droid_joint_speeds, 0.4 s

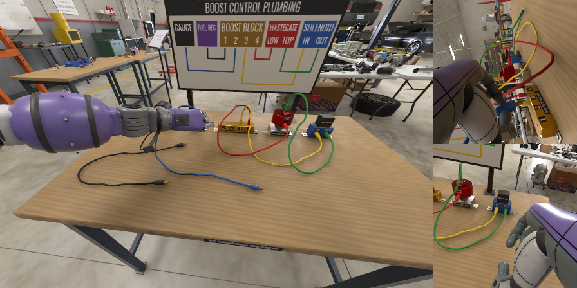R joints 143 103 -84 114 -80 72 -148, 424 -404 1041, 8 40 -91, 98 -19 0, 14, tips 17 27 106, 17 68 108, 6 44 74, -10 40 66. L joints 133 55 -113 104 9 5 18, 632 97 964, 86 -23 -46, 17 97 -17, 1, tips 19 -35 105, 19 -57 107, 7 -45 63, -11 -43 56. Torso joints 336. Base. Camera 197 9 1227, 77 8 -63, 10 -100 0

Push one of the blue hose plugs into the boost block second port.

[0.00, 0.00, 0.00, 0.00, 0.00, 0.00, 0.00, 0.86, 0.000, 0.000, 0.000, 0.000, 0.000, 0.000, 0.000, 0.000, 0.000, 0.000, 0.000, 0.000, -0.37, -0.51, 0.27, -0.96, -0.25, 0.63, -0.39, 1.00, -0.004, 0.015, 0.011, -0.003, -0.013, 0.013, 0.000, 0.000, 0.000, 0.000, 0.000, 0.000, 0.000, 0.000, 0.000, 0.000]
